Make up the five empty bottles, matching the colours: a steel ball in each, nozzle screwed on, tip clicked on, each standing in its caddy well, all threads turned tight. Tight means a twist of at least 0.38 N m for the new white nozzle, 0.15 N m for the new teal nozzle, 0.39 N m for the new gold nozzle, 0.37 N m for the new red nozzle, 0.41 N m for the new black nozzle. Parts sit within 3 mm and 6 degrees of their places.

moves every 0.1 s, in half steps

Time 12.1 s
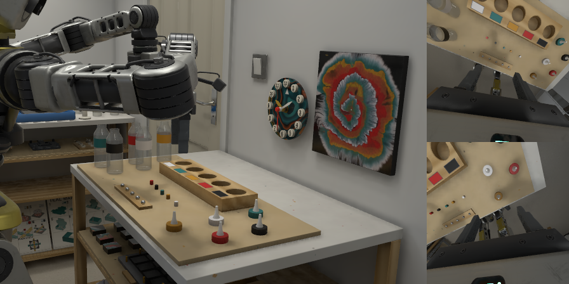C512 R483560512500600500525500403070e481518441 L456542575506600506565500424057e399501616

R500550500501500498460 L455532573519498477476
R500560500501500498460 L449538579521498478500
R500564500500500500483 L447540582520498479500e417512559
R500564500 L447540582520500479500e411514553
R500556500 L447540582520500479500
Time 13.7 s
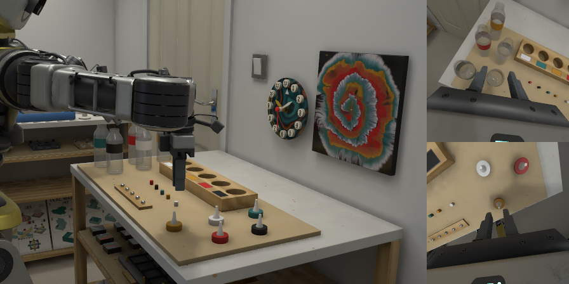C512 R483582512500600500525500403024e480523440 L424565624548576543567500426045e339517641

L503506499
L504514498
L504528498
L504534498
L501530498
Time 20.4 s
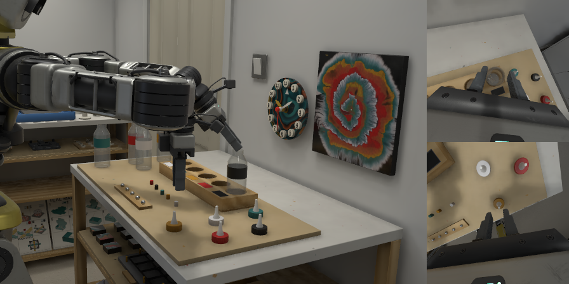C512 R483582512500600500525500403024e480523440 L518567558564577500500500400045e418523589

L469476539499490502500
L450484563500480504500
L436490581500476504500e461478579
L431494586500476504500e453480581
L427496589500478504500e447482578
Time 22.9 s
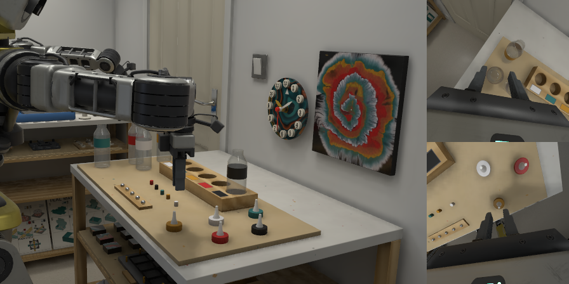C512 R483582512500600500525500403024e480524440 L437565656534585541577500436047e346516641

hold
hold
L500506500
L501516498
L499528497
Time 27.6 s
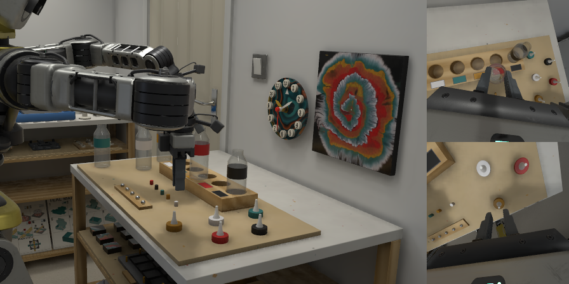C512 R483582512500600500525500403024e480523440 L493560573552585505510500401029e406512612

hold
hold
L512500503
L527500505501502498500
L547500508
L562502510501500498500
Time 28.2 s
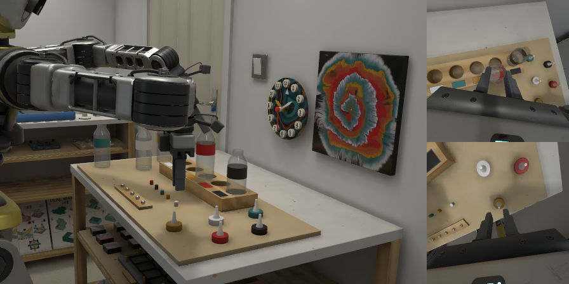C512 R483582512500600500525500403024e480523440 L499560574553585505509500400029e408513609

L558506509
L541510506
L521518504
L509526501
L503532499e501508498
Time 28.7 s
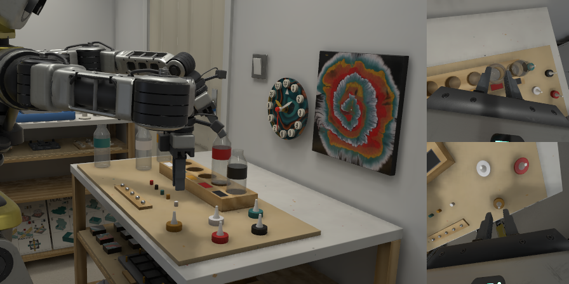C512 R483582512500600500525500403024e480523440 L508564575553584506510500400029e413517602

L500534500
L500532500
L499528502
L500516500
hold
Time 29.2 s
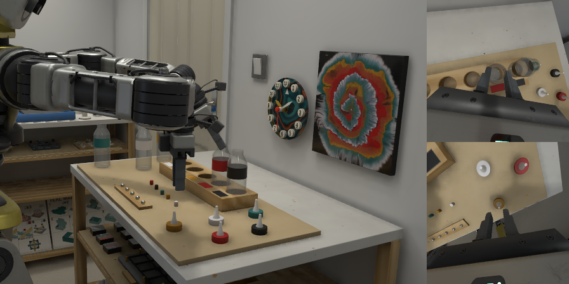C512 R483582512500600500525500403024e480523440 L508572575554584505510500400029e413520602

hold
L500500500500500500515
hold
hold
hold
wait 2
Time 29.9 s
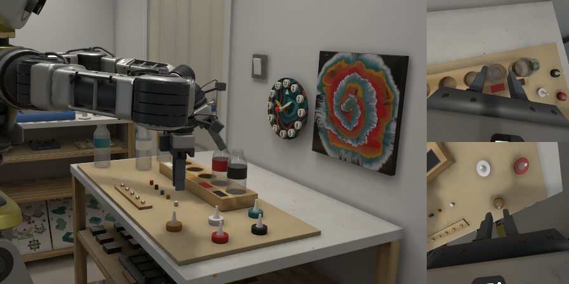C512 R483582512500600500525500403024e480523440 L508572575554584506510500400044e413520602

hold
hold
R499498502 L500494500
R497494505500498500500 L500482500
R490494513500494500500 L496472507500500500503
R481502523500490500500 L487470520500496500500
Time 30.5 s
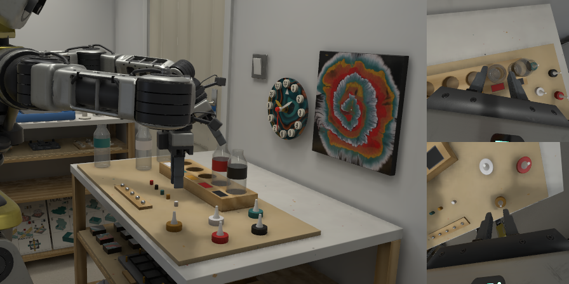C512 R481581513500600500528500404024e481523441 L508568576553584506510500401047e413519602

R473514537500486500500 L477474545500490500500
R464524548500484500500 L465482572500480500500
R459530555500484500500 L454490591500476500500e456482560
R457532558500484500500 L447494599500476500500e447484564
R457532558500482500500e527512575 L446494600500476500500e448488557
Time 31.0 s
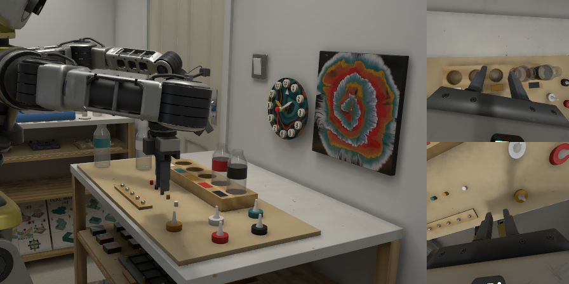C512 R471588527500600500542500409024e488526456 L497564598552584516529500404047e403514616

R458532557500480500500e521512576 L447496601499478502500e447494552
R458530557502480501500e517516576 L448496600499478502500e445494548
R457532555502482501500 L447496599500478500500
R461528551500484500500 L447494599500478500500
R466524545500486500500 L447496601499478502500
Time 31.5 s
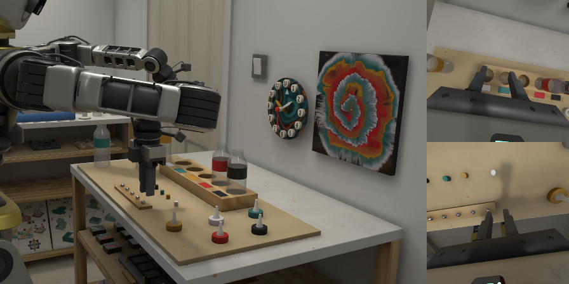C512 R460596542500600499557499418024e493531477 L482562625547584526548500412047e388513629

R475518534500490500500 L447498601499478502500e449496530
R485512521502494501500 L447500599500478500500e451496526
R494504510 L447502599500478500500e453498523
R498502503 L447506599502476501500
L448508597502478501500
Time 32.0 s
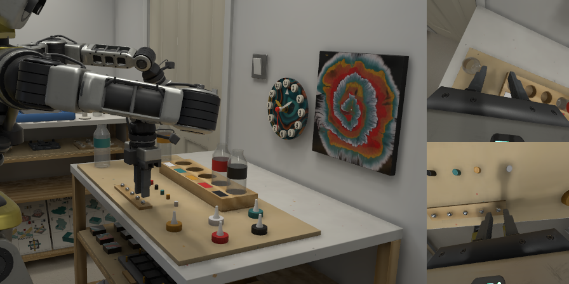C512 R457598546500600500560500420024e493533484 L468563652540584535565500424047e375513636

L450512589500480500500
L461510572500484500500
L474508550500488500500
L486504527
L494502510
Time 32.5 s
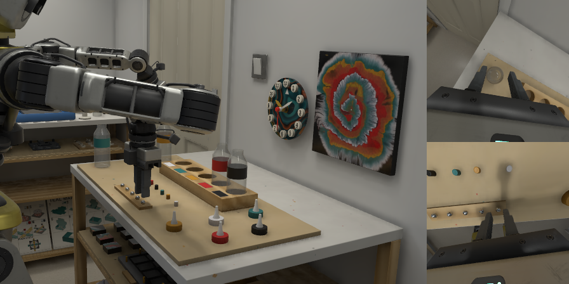C512 R457598546500600500560500420024e493533484 L460565666537585539573500432047e368516638

hold
hold
R500504500 L501506498
R502510501 L501516498500498500500
R504520500500498500500 L501528498
R504528500 L499536497
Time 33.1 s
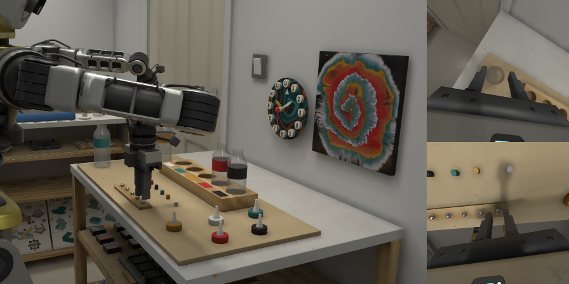C512 R458601546500600500560500420024e492534484 L460568666536585539574500432047e368517638

R502524501 L501532498e503504499
R500514500 L500522500e503500499
R500508500 L501508498500500500500e503500499
Le500504500
L500500500
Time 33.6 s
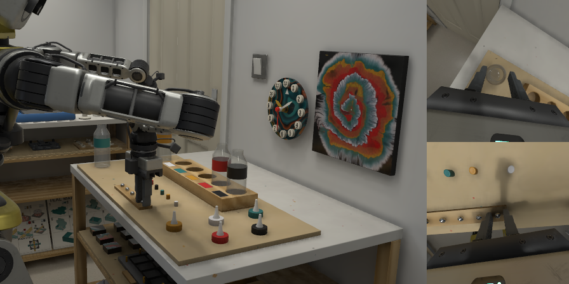C512 R458604546500600500561500420024e492536484 L460573666536585539573500432047e369519638

R500500500500500500484 L499500502500500500478
hold
L500500500
hold
R500500500500500500497
L500504500499500502500
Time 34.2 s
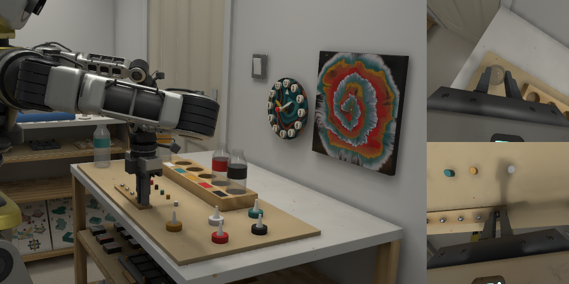C512 R458604546500600500561500420011e492536484 L460573666536584539573500432029e369519638

hold
hold
R500490500 L500490500
R503476499 L502474497500502500500
R514462504 L508454479500508500500
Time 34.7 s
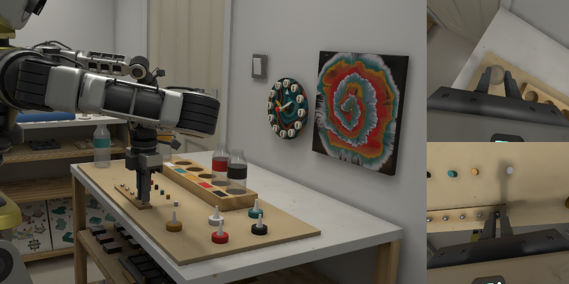C512 R459601546500600500561500420011e492535484 L460569665536585538573500431028e369518638

R527450505 L514444457500516500500
R547440508 L522454429500522500500
R563432513 L530472406500526500500e513480494
R571430515 L535488393500526500500e522482490
R573430514 L535496393500524500500
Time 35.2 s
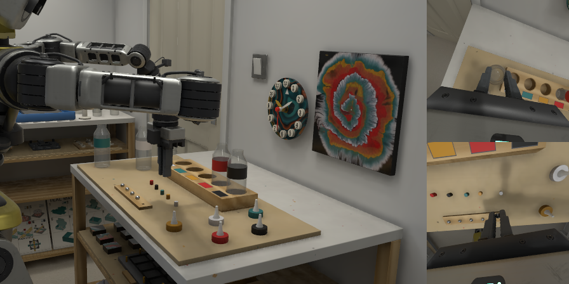C512 R473584549500600500561500420011e493526480 L468561643544585530556500417028e371512637

R574432513 L534500392500522500500
R576434514 L534498392500522500500
R582442515 L534498392500522500500
R587454518 L534498392500522500500e548492475
R593468520 L534500392499522502500e547490473
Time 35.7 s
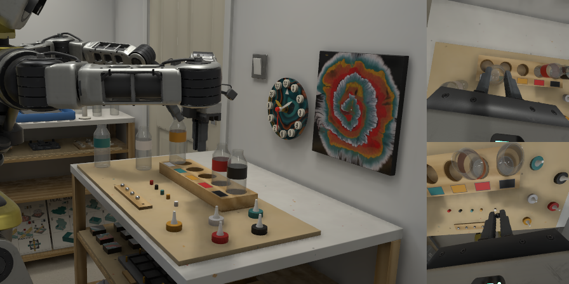C512 R496568553499600500561501420011e493520481 L476560613549585521538501408028e382511632

R596484519 L533500393499522502500e549494469
R591496516 L531498399498522499500e548498468
R580504514 L528498409498520499500e543496468
R559508511 L520498433500514500500e536500473
R538508507 L512500458500508500500e523500481
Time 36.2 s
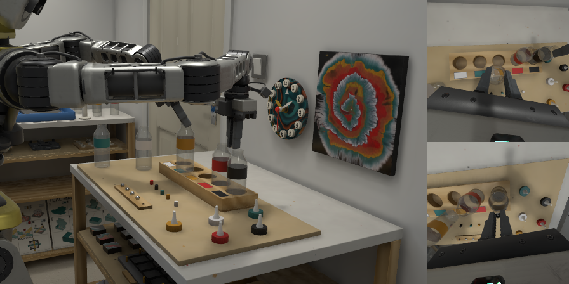C512 R516568557499600500560501420011e493519488 L483560590551585512523501403028e394510623

R517504503 L504500482
hold
hold
R503500502 L512500503
R505500503 L529500506
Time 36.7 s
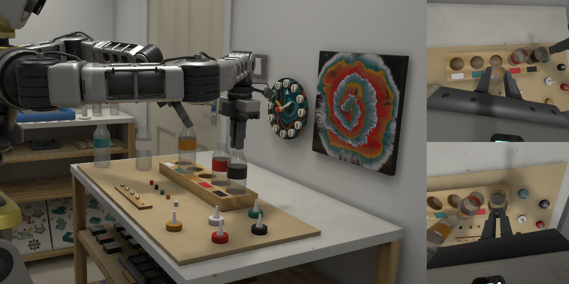C512 R518568557500600500560500420011e493519490 L485560589551585512522500402028e396510622

R505502503 L551500512
R503502502 L565500516
L559504515
L543508510
L525516506
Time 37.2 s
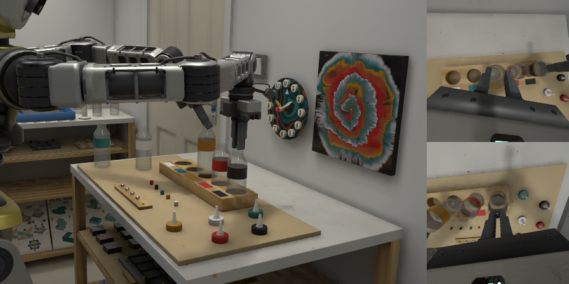C512 R518568557500600500560500420011e493519490 L499561592551585511522500402028e404514615

L511524502
L502532501501500498500
L499536502
L499534502
L500528500
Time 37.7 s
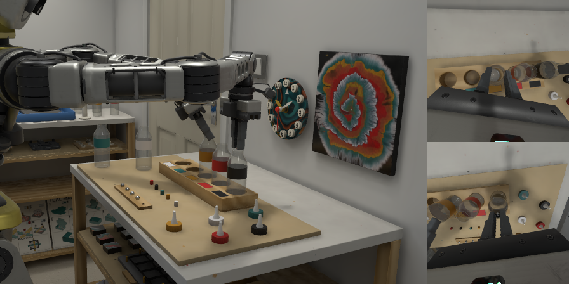C512 R518568558500600500560500420011e493519490 L500570593552585512522500402028e405518614

L500516500
hold
hold
R500500500498500499512 L500502500500500500516
hold
hold
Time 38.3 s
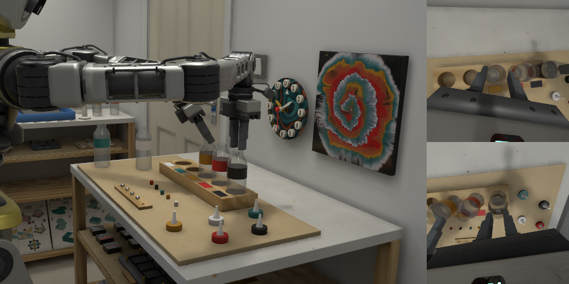C512 R518568558500600499560499420023e493519491 L500571593552585512522500402044e405519614

hold
R500496500 L500492500e497488501
R500488500 L500480500
R496486500 L493472503
R484490500 L480470509500498500500
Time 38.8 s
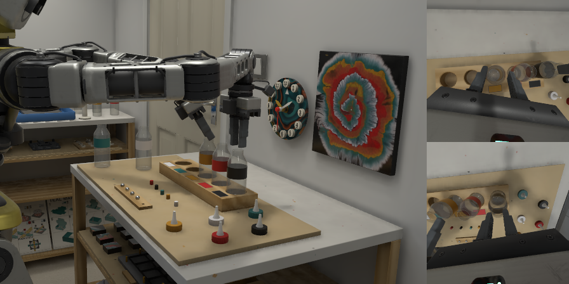C512 R518566557500600500561499420023e493518491 L499568593552585512522500402044e404517615

R468500499500498500500 L458476523500490500500
R452512499500496500500 L432482538500480500500
R437526496500496500500 L413490550500474500500e440476552
R428536496500496500500 L405494555499474502500
R425538496502494501500 L403496555499476502500
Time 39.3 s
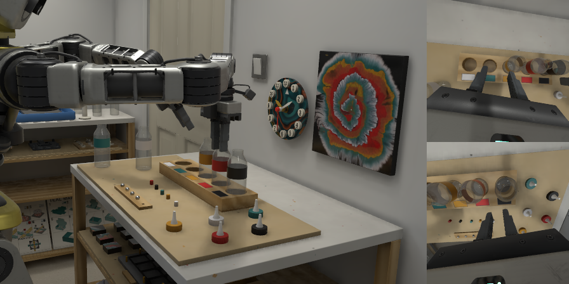C512 R504571557501600500563499422023e493520486 L481563603549585520538500408044e391511627

R425540496e501510491 L403498555500476500500
R425540496500496500500 L401498554500476500500
R425540496499494502500 L400498556499476502500
R425540496499494502500 L400496556499476502500e414494529
R425540496500496500500 L403498555501476503500e413494524
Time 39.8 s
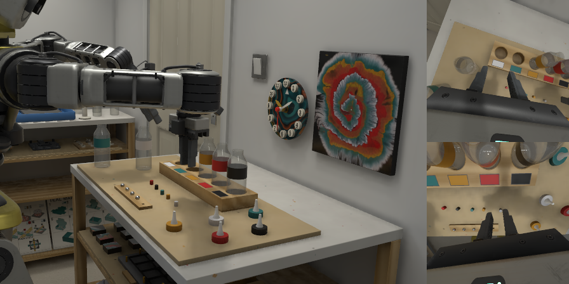C512 R484582556501600500567500426023e493524485 L454562618544585530558500418044e368510638

R423540495500496500500 L401500554502476501500e409500519
R425540496500494500500 L401502554500478500500e406504512
R424540498500494500500 L401504554499478502500
R427540497499496502500 L401506554499476502500
R431538498499496502500 L405510552500476500500
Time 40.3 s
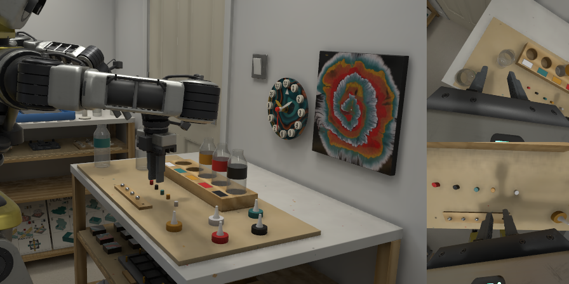C512 R463593555501600500570499429023e493530490 L428563633536585539574500432044e342512641

R440534498500496500500 L411512549500478500500
R454526498 L428510540501482503500
R471516498502498501500 L451508526501488503500
R487508499 L474506512
R496504500 L490502505500498500500
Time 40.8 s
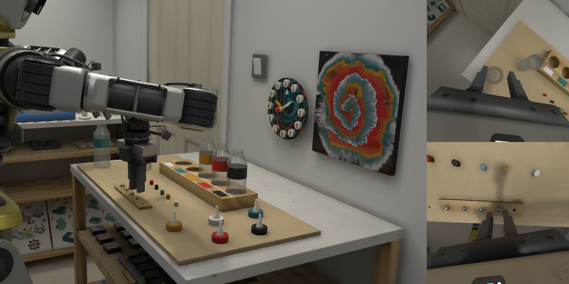C512 R453599555501600500572500430023e491534495 L411565642530585544582500443044e325516638

hold
hold
hold
R502504501 L501508498
R504510500 L501516498
R504520500 L501528498
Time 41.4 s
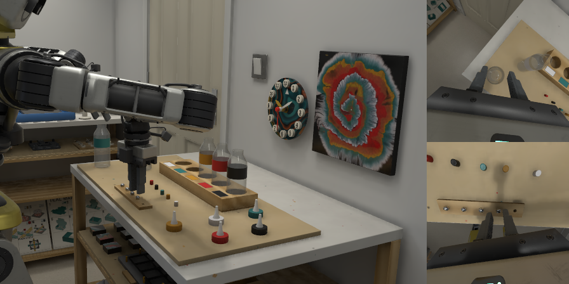C512 R453600555500600500572500430023e491535495 L411567642530585544582500443044e325517638

R504526500 L501534498
R503522499 L501530498
R502514501 L501520498
R500506500 L500510500e500494500
L500504500
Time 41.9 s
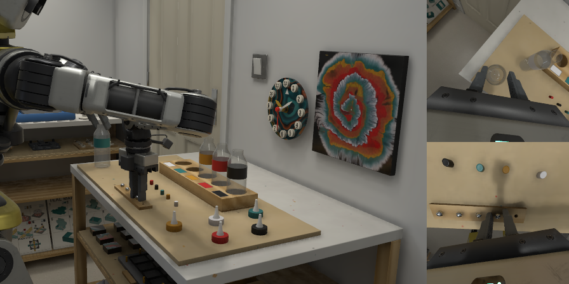C512 R454604555500600500572500430023e491537495 L411573642530585544582500443044e326518638

hold
R500500500500500500485 L500500500500500500481
hold
hold
hold
hold
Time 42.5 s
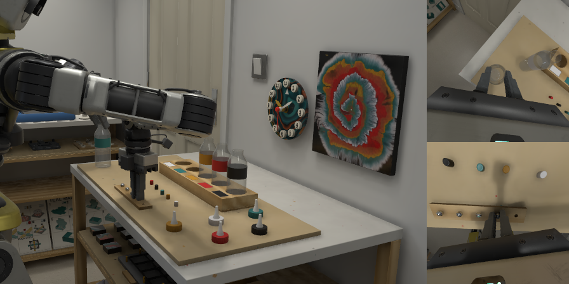C512 R453604555500600500572500430011e491537495 L411573642530585544582500443029e326518638

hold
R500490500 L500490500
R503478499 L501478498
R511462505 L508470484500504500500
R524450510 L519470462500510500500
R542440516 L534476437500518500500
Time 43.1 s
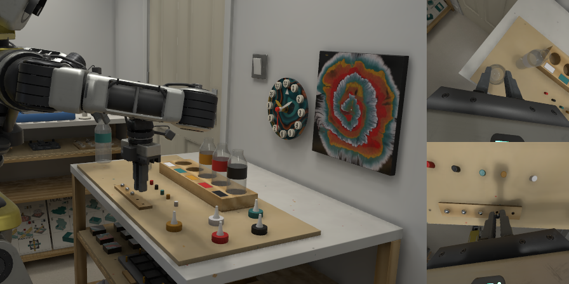C512 R456597556501600500572500430011e492533494 L413568638532585543580500441029e328516639

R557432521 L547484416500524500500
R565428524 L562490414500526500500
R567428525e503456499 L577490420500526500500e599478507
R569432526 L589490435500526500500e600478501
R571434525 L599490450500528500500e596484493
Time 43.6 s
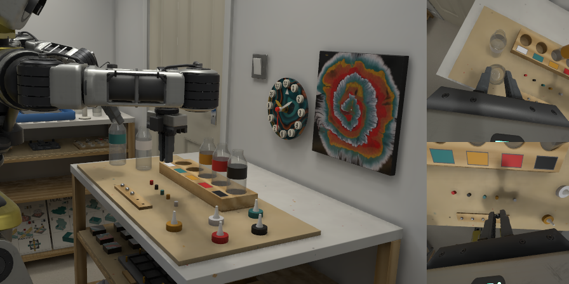C512 R473578562500600500572500430012e493523493 L431564617540585535565501424029e351511641

R575444527 L605490463498526499500e587490488
R582454531500500500504 L608490470498526499500
R588470533 L607490474500526500500
R592482533 L606490476500524500500
R586496532 L601490477501522498500
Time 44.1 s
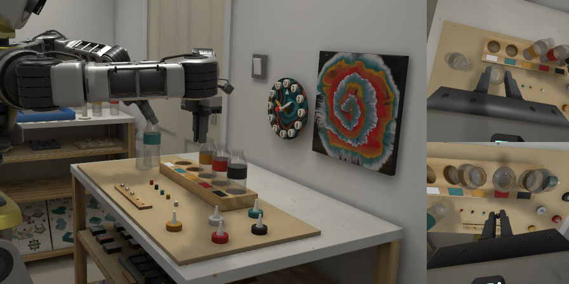C512 R496567570499600500572500430011e491518499 L459561608547585524545500411029e374510635

R577504528 L591492478501520498500e562500472
R556508520 L568492485499516497500e544500478
R533506511 L540494492498510499500e526498485
R514504504 L517498499
R503502502 L504498500
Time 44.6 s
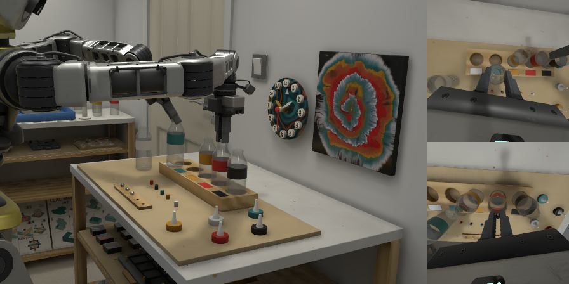C512 R508568574500600500572500430011e490518505 L475560604550585517533500406029e385510630

hold
R500500500
L502500501
R502500501 L511500505
L526502511501500498500
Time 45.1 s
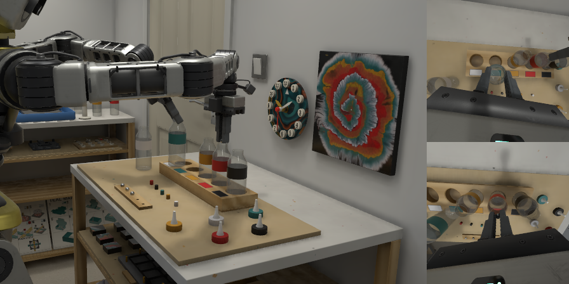C512 R509568575500600500572500430011e490518505 L477560605550585518534500406029e385510630

R501502503 L544502520
L559502527
L554506523
L539512517501500498500
L520518510
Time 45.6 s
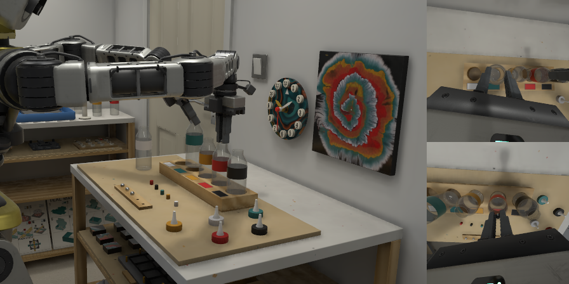C512 R509568575500600500572500430011e489518506 L489562610551584518534500406029e393513625

L507526504
L502532501
L500534500
L499536502e503508499
L500528500e503508499
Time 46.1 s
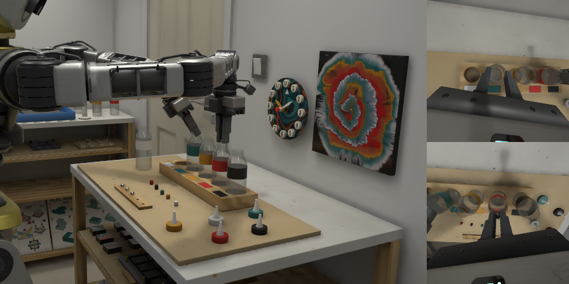C512 R509568575500600500572500430011e489518506 L489571611551584518534500406029e394517625

L500514500e500504500
Le500502500
hold
hold
R502500501500500500512 L500502500500500500515
hold
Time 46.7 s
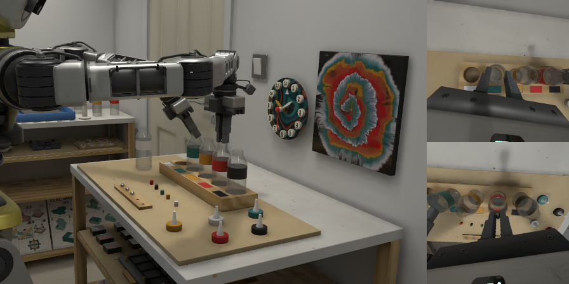C512 R509568575500600500572500430015e489518506 L489571610551584518534500406033e394517625

R500500500
L500500500
R500498500 L500498500
R500490500 L500490500
R494484499 L499480502
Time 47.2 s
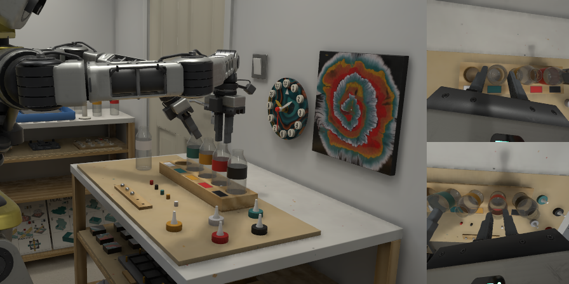C512 R509567575500600500572500430023e489518506 L489571611551584518534500406044e394517625

R473492495500498500500 L493472503500498500503
R450510490500496500500 L485468509500496500500
R427532486500494500500 L465472523500490500500
R410546482500494500500 L445480537500482500500
R404552481499494502500 L430486546500480500500
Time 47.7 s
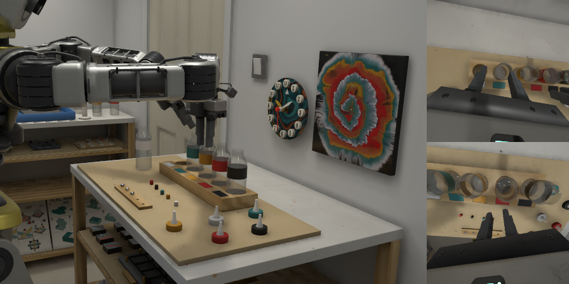C512 R494572572501600500574500433023e491520500 L482564615549584522541500409047e387513629

R404556481499494502500 L423490549499482502500e434486535
R402556480500494500500 L422496551499482502500e432486531
R402556480500494500500 L419500551501480503500e428492529
R402556480499492502500 L419506551499480502500e430502525
R403556483499492502500 L422508551500480500500e431502521
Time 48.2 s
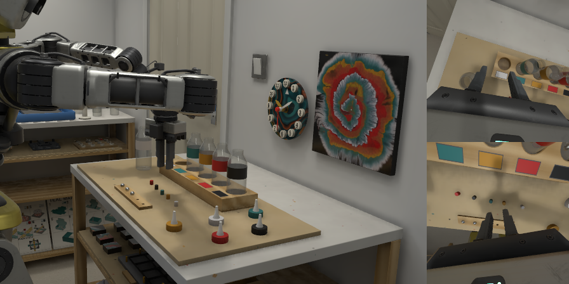C512 R467587567501600500578500438023e491527499 L461563629544584530556500417047e369511638

R407554483500494500500 L428512545500482500500
R416548484500496500500 L440508536500486500500
R439536488500496500500 L458506526499490502500
R463522491 L475506518501492503500
R483510497 L489504507
